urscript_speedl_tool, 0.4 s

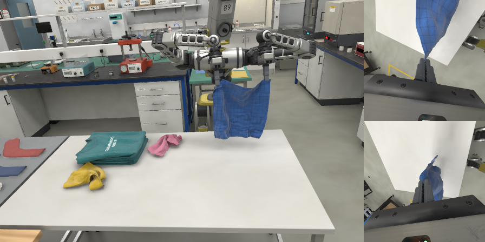R 147 408 1294, 2 94 -33, -3 33 94, 2. L 396 408 1301, 1 95 -33, -3 33 94, 2. Base. Camera 1571, -4 42 91, 100 8 0

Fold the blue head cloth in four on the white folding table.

speedl(in_tool([-0.059, 0.029, -0.006, 0.04, -0.01, -0.06]), a=5) # right
rq_move(248) # right
speedl(in_tool([-0.061, 0.041, -0.011, 0.05, -0.02, -0.05]), a=5) # left
rq_move(255) # left
set_base([0.000, 0.000, 0.000])
